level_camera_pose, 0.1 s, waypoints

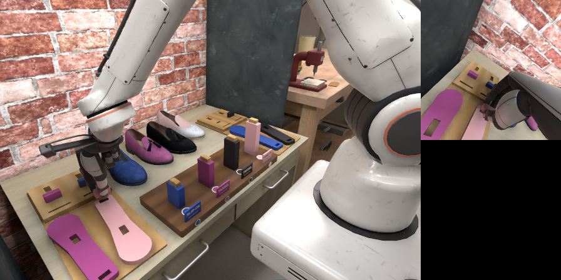R -294 431 525, 0 100 -1, -65 1 76, 9, tips 21 51 176, 34 81 178, 9 82 178, -15 60 79, -31 59 72. Base. Camera 495, 0 48 88, 100 0 0
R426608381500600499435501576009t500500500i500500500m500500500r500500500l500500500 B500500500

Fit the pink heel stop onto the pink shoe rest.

R426608381501600499435501576000t503528489i497483493m499487493l501499500
